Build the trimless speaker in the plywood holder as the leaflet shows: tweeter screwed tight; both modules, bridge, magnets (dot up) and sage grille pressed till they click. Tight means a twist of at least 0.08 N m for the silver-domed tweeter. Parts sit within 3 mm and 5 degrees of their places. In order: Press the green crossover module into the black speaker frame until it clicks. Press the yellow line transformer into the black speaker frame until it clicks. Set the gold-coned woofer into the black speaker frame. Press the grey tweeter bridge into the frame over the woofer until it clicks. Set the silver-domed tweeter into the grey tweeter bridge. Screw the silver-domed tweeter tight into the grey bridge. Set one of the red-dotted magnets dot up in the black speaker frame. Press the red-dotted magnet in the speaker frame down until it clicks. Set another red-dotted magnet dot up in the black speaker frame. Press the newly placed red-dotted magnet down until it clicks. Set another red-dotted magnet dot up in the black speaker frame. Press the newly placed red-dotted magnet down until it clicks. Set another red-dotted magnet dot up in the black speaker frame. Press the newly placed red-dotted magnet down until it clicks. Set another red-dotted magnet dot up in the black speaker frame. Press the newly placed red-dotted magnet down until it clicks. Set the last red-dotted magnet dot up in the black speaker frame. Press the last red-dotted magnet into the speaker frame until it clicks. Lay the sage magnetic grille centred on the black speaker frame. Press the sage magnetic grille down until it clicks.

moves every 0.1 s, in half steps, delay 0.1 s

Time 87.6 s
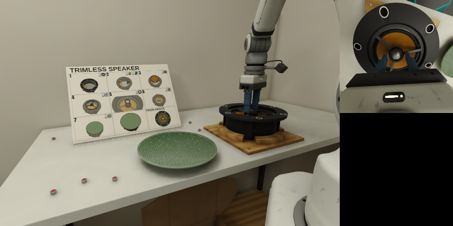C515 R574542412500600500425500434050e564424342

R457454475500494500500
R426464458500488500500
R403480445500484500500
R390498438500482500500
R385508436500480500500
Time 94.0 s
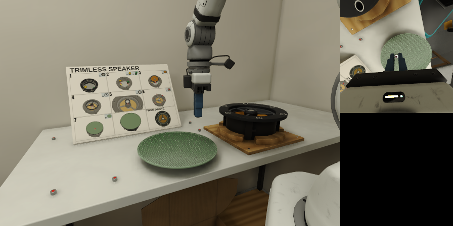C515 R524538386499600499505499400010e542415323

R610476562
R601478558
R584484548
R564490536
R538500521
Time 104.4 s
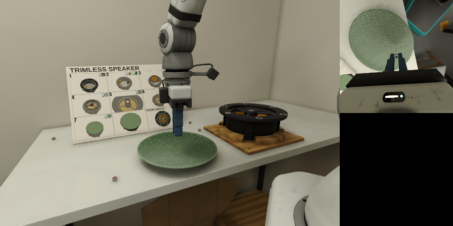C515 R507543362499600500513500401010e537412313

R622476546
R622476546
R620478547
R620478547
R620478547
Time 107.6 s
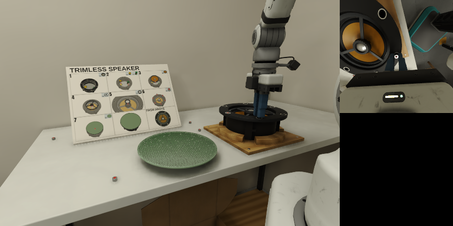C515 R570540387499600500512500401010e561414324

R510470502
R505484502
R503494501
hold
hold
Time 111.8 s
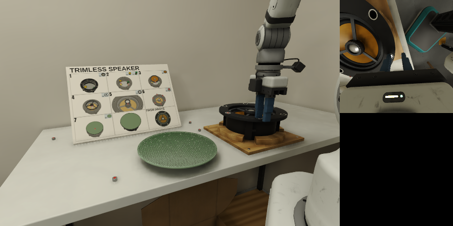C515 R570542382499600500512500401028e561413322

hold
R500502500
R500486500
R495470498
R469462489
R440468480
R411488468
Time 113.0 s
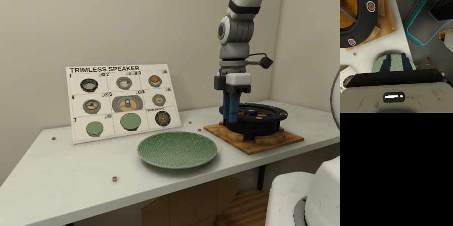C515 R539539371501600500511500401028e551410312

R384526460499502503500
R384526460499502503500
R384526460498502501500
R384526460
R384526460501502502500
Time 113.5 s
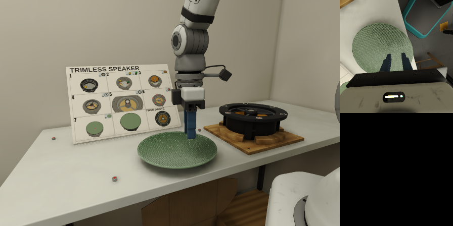C515 R509546360501600500510500400028e539412314

R384526460501504502500
R384526460
R384526460
R389528461
R397530464499502503500
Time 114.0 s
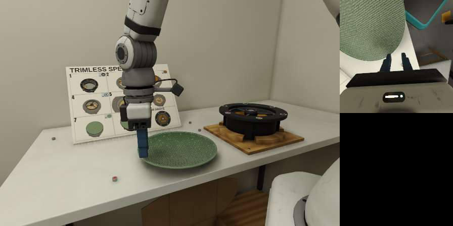C515 R480552350501600500508500400028e521417315

R421532474
R446534483
R473528492
R489518497
R499508498
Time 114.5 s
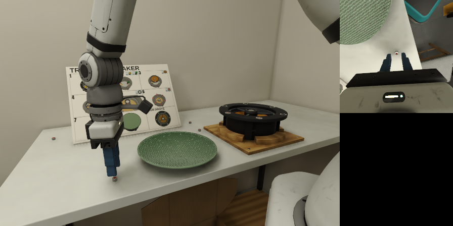C515 R465560344500600500507500400028e508424316

hold
hold
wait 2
R500514500
R500526500
R500526500
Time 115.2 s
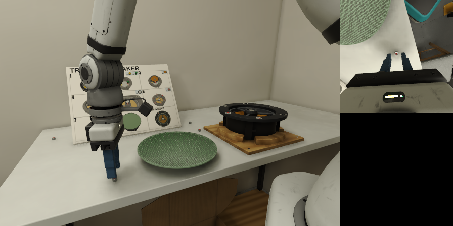C515 R465561344499600500507500400028e506425317

R500516500
hold
hold
hold
R500500500500500500471
hold
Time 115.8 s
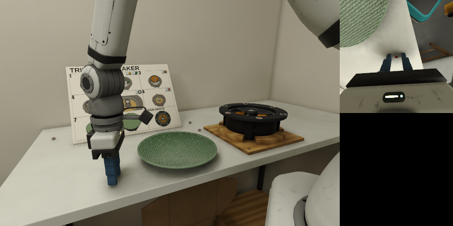C515 R465565344500600500507500400028e504427318

hold
hold
hold
hold
hold
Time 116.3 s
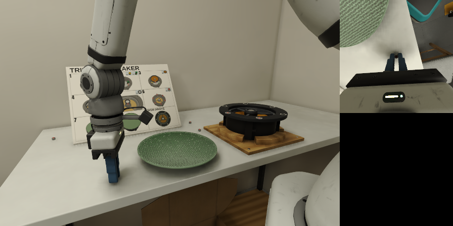C515 R465565344500600500507500400010e504427318

hold
R501480502
R508460507
R528446524
R553444544
R574448567
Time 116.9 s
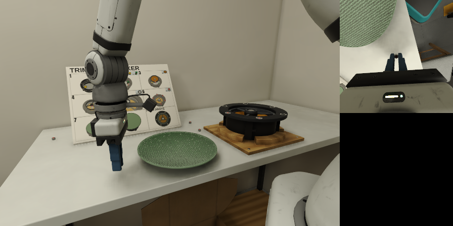C515 R468557347499600500507500400010e509423317

R589454579499502498500
R597464585
R599470588502502499500
R600476590502502499500
R599476593
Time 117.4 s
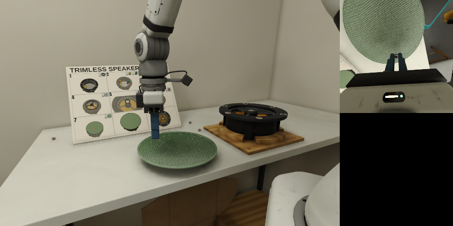C515 R491547368499600500506500400010e526417321

R599478593501502497500
R599478593
R600478592502502499500
R600476592500502500500
R599476593500504500500
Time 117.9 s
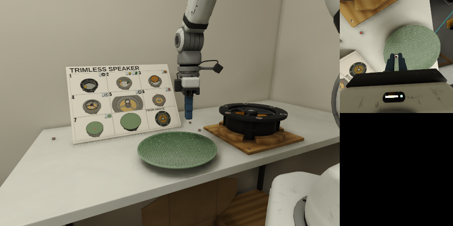C515 R517541392499600500504500400010e538418328

R599478593
R599478593501502497500
R598478591
R594480588502502499500
R589482582
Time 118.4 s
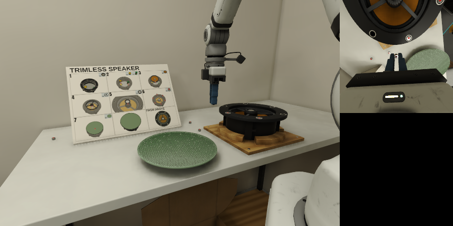C515 R542535415499600500502500400010e549422339

R575486569
R557492552501502497500
R531502529
R512506514
R502506504500500500500
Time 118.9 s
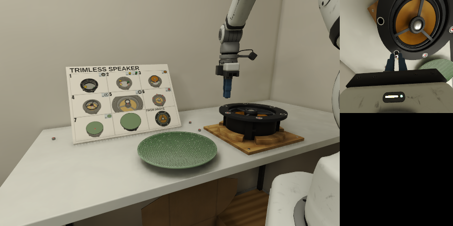C515 R556533428500600500501500400010e556429348

hold
hold
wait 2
R497508499
R492518497
R489530497
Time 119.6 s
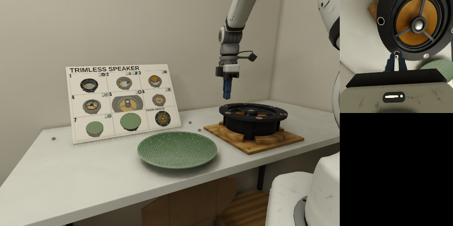C515 R556535429500600500500500400010e556429349

R492532497
R496526497
R497516499
R500510500
R500508500
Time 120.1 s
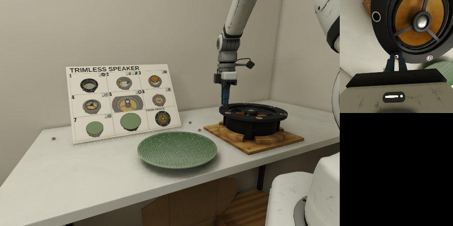C515 R555541428500600500500500400010e555431351

R500508500
R500506500
hold
hold
R500500500500500500500
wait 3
R500500500500500500518
hold
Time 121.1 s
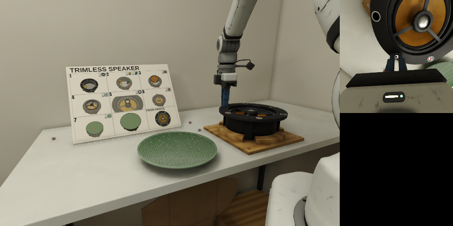C515 R555542428500600500500500400010e555432351

hold
hold
hold
hold
R499498503
R499492507
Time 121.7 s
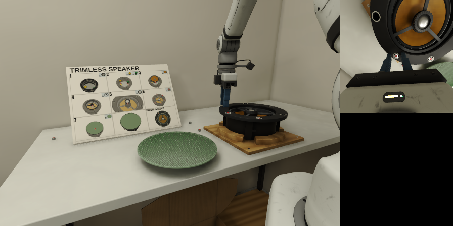C515 R555542428500600500500500400028e555432351

R500488513
R501490522
R501500524
R501508515
R500512504
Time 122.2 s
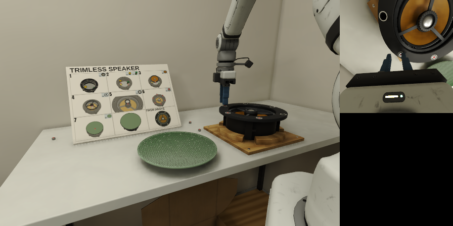C515 R555540432500600500500500400028e555433353

R500512500
R500510500
hold
hold
R500492500
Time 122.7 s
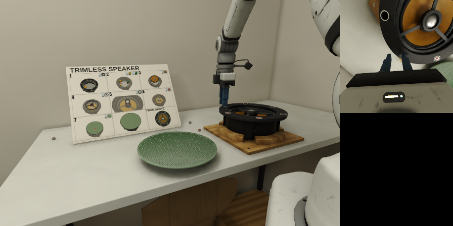C515 R555542433500600500500500400028e555435354

R496476502500498500500
R479468511500492500500
R457474521500484500500
R435506535500476500500
R421536539500468500500
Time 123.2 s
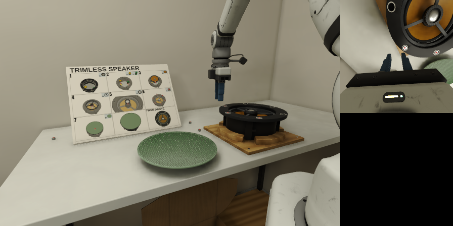C515 R549537436500600500508500400028e553434354

R417556539500460500500
R419560539501456502500
R425562533501454502500
R432562529501454502500
R449556520500466500500
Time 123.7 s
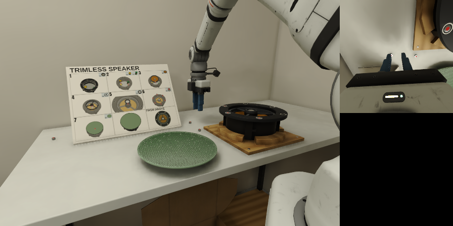C515 R528551445500600500544500410028e543447364

R470548511500478500500
R489532506
R496518502
R498506501
hold
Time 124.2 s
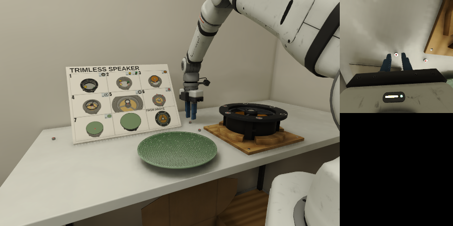C515 R523560448500600499556499417028e538456369

hold
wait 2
R499512498
R496524497
R495526498
R497516499
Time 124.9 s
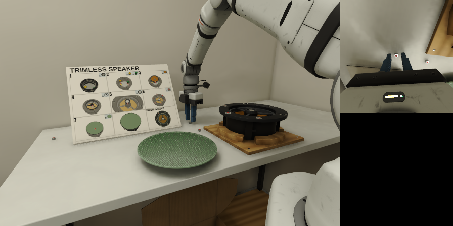C515 R522563447500600499556500417028e538457370

R500506500
hold
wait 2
R500500500500500500472
hold
hold
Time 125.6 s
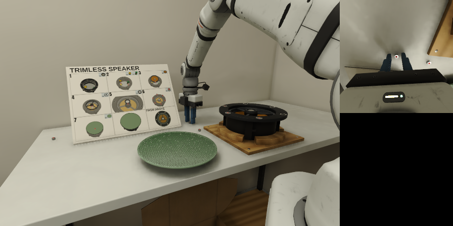C515 R522565447500600500556500417026e538458370

hold
hold
hold
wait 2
R502482499
R509464500
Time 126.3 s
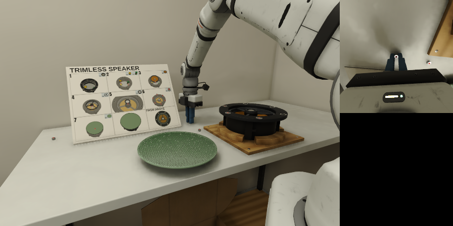C515 R522565447500600499556500417010e538458370

R532446497
R558440494
R580432494
R596430492
R604432491500498500500
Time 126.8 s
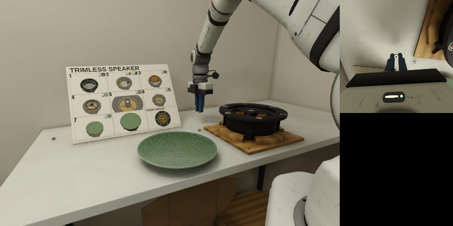C515 R535550446500600500556500417010e544450366

R607434489
R609442483
R611450480499498498500
R610462478499496498500
R604472474498496501500
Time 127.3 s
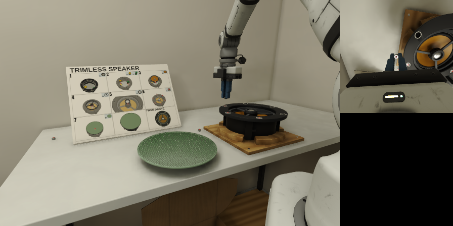C515 R563535443500600500557500418010e558439359

R587484477500496500500
R568492482
R537502489499498498500
R516508496
hold
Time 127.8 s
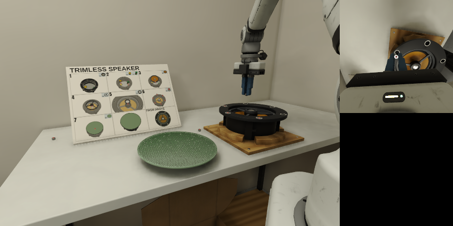C515 R580533438500600500559500419010e567436355

hold
hold
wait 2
R498508496
R494518494
R494530492
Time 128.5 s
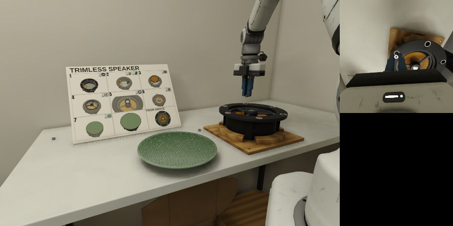C515 R580534438500600500559500419010e567436355

R494532494
R498526496
R499516498
R500510500
R500510500
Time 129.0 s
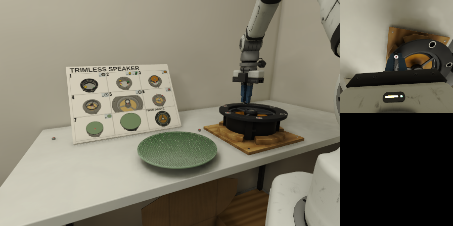C515 R579541437500600500559500419010e567438357

R500508500
R499508498
hold
hold
R500500500500500500500
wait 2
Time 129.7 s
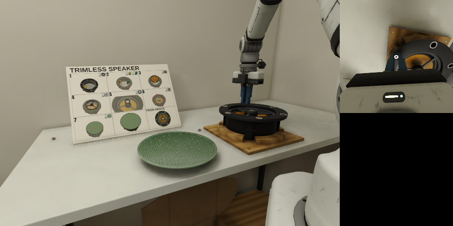C515 R579542437500600500559500419010e567438357

hold
R500500500500500500518
hold
hold
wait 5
R499498503
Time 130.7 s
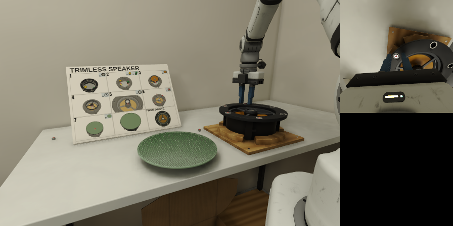C515 R579542437500600500559500419028e567438357

R497492506
R492488511
R486492516
R485500519
R491510514
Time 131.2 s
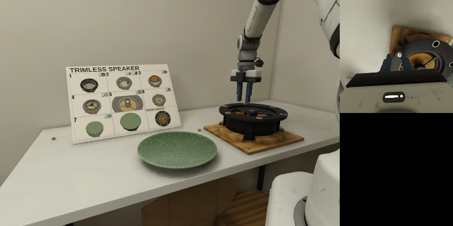C515 R577540439500600500559500419028e566439358

R498512505
R502510499
R502508499
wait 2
R500508500
R500498500
R500482500
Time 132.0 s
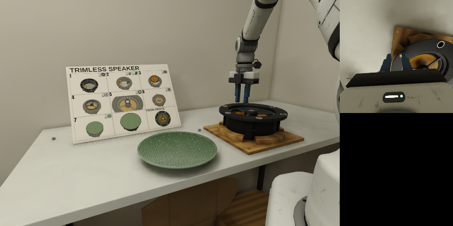C515 R576542441500600500559500419028e566441359

R484464499500502500500
R456454498500508500500
R422466498500514500500
R394486497500518500500
R383506492500520500500
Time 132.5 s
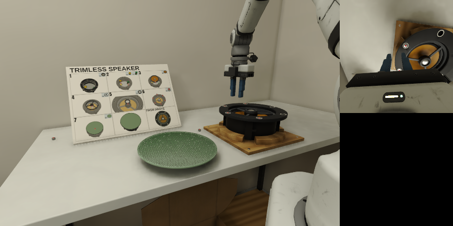C515 R568534440500600500555500416028e561437357

R381524484500520500500
R393542468500520500500
R407558452500518500500
R423568444501516502500
R437574441501514502500
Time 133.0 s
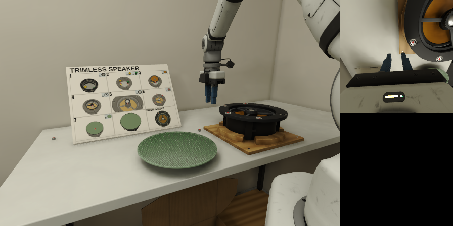C515 R540542434501600500539500408028e548436355

R452572448498510501500
R469562462498506501500
R483546480
R494528492501502502500
R499514498
